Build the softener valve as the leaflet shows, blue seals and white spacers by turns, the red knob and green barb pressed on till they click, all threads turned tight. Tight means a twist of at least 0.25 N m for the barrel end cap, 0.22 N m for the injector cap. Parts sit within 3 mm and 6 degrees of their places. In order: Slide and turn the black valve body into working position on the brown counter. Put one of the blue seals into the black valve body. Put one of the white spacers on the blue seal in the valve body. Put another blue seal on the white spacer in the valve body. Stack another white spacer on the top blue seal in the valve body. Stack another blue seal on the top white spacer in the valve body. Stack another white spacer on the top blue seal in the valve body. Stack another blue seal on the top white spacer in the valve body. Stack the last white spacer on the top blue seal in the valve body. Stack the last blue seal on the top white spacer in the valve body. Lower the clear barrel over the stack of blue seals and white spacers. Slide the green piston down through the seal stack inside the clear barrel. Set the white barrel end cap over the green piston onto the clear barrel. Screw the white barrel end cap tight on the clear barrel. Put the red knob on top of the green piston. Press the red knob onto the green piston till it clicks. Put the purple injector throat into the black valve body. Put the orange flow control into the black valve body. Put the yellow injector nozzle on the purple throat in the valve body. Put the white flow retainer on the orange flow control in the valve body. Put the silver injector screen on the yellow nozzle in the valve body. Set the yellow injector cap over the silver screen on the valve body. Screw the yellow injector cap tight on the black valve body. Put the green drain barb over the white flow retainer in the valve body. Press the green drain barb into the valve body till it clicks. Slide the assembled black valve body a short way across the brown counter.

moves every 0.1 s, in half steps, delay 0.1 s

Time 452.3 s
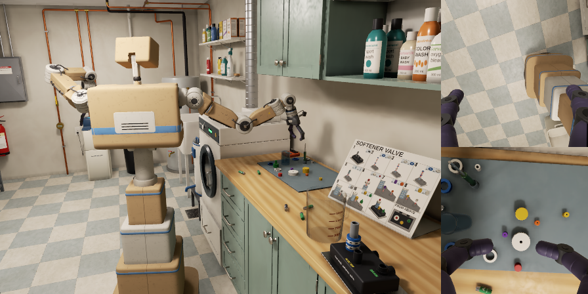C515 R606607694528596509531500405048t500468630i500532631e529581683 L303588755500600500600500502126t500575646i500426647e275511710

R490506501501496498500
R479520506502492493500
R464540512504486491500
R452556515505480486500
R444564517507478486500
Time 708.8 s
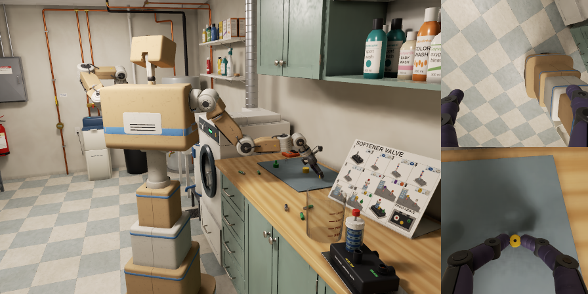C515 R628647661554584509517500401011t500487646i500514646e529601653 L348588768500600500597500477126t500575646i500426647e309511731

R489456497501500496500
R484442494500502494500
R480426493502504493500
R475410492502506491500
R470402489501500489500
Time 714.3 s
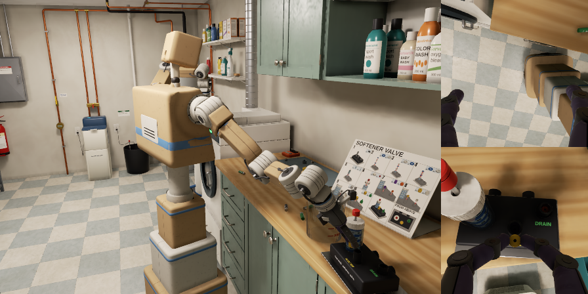C515 R590626463554584509515500401011t500486646i500514646e536587521 L477588740500600500553500415126t500575646i500426647e425511742

hold
hold
hold
hold
R498498499
hold
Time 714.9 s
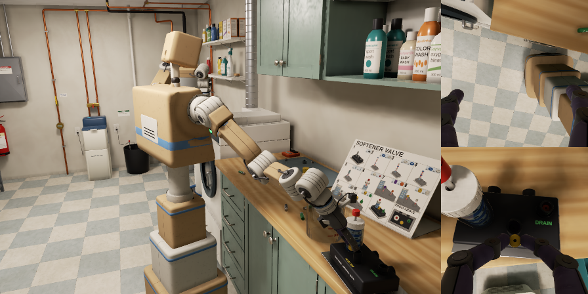C515 R590628463554584509516500401011t500486646i500514646e535587520 L477588741500600500553500415126t500575646i500426647e425511742

R496496499
hold
hold
hold
R505498503
R512498505
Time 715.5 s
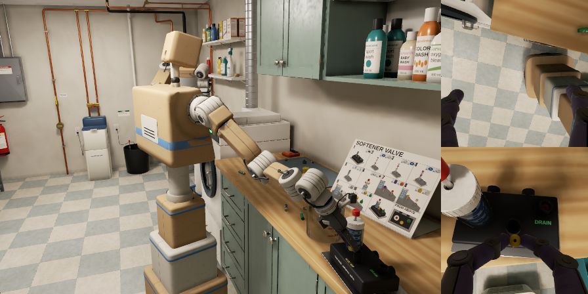C515 R590628462554584509516500401011t500486646i500514646e535586520 L477588741500600500553500415126t500575646i500426647e425511742

R518498506
R522500507
R518502506
R510502506
R503504503
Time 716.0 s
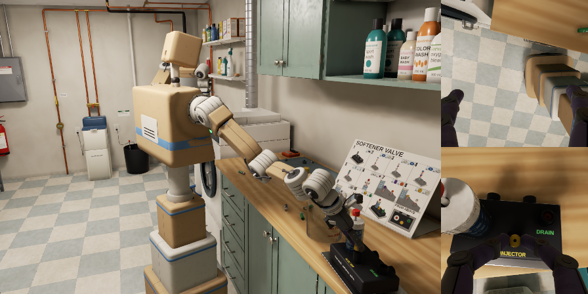C515 R595629464554584509516500401011t500486646i500514646e536585520 L478588741500600500553500415126t500575646i500426647e425511742

R501506502
R498506501
R496504501
R496502501
hold
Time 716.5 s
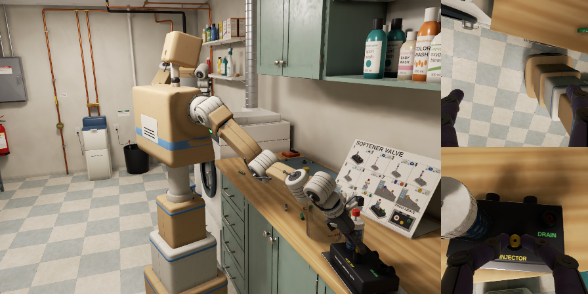C515 R596631464554584509516500401011t500487646i500514646e535586520 L477588740500600500553500415126t500575646i500426647e425511742

hold
R496496501500498500500t500506498i500490496
Rt500502499i500497499
Rt500499500i500501500
R496492501t500497500i500503500
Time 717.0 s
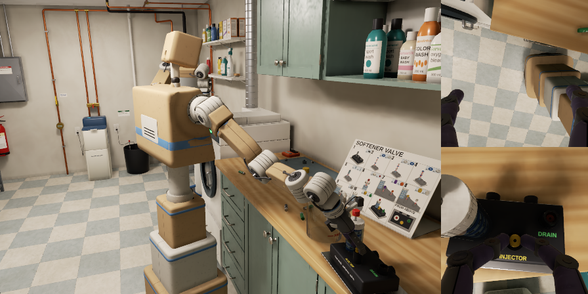C515 R596631464554584509517500401012t500486646i500515646e535586519 L477588740500600500553500415126t500575646i500426647e425511742

R494484502500502500500t500495500i500505500
R490472503499506498500
R477454508501512496500t500497500
R463438516502518491500
R455432526501526487500t500499500
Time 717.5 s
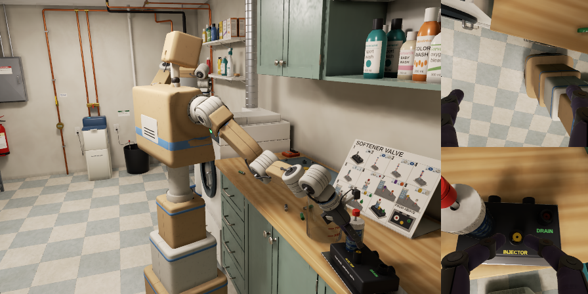C515 R593624465556583506511500401022t500480646i500519647e537587523 L478588740500600500553500415126t500575646i500426647e425511742

R454430537501532487500
R458434544501534487500
R461438549498534486500e513518575
R466444550498534486500e507516573
R471448547499532488500
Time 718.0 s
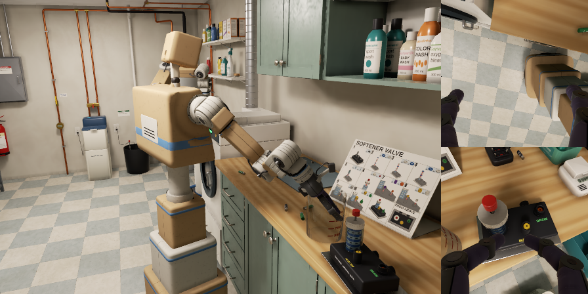C515 R582607475565575487481499402023t500480646i500520647e541593541 L477588741500600500553500415126t500575646i500426647e425511742

R479460537499524490500
R486474524498514494500
R492486510499508498500
hold
hold
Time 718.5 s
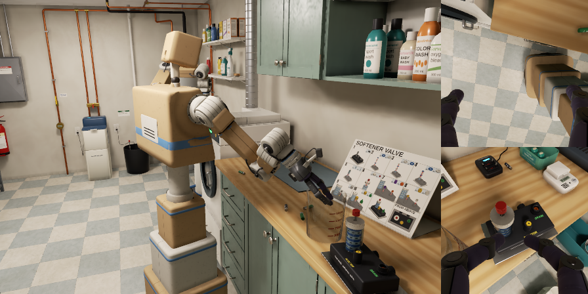C515 R579600482566571475465499406023t500480646i500520647e539596551 L477588741500600500553500415126t500575646i500426647e425511742

R498498501
hold
B502503507
B505508521
B508514536
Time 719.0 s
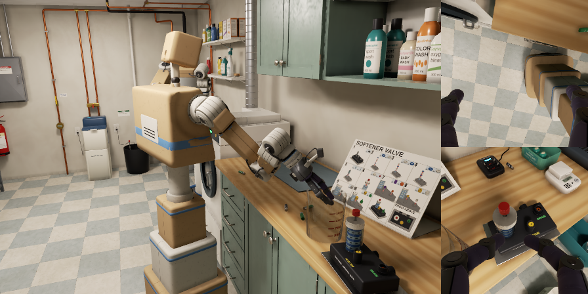C515 R581601484566571477467500406023t500480646i500520647e540597553 L476587741500600500554500416126t500575646i500426647e424511742

B510519548
B513524560
B514527567
B515529573
B516531576
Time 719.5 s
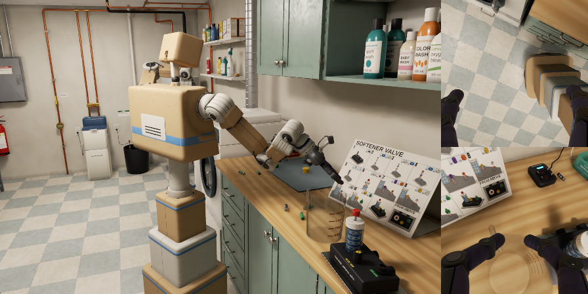C515 R603600528570571490487500401023t500480646i500520647e548597583 L447588758500600500570500429126t500575646i500426647e399511747

B515530573
B514526566
B512523558
B510519548
B507513533
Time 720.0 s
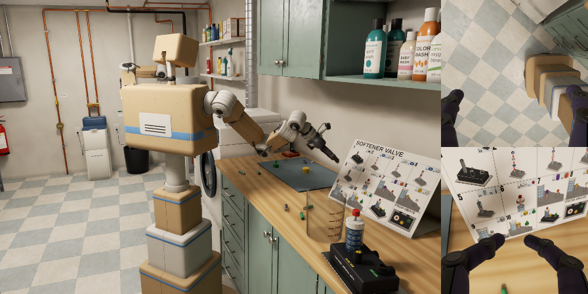C515 R617600584570571508511500401023t500480646i500520647e551596626 L410588770500600500585500448126t500575646i500426647e365511747

B504507518
B503503510
B505503514
B511506527
B516510541
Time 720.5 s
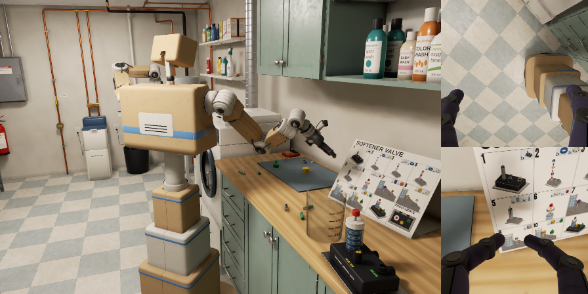C515 R620600601569571513519500402023t500480646i500520647e550596639 L400587770500600500589500454126t500575646i500426647e355511745

B521513554
B525515564
B527517571
B527518574
B528519575
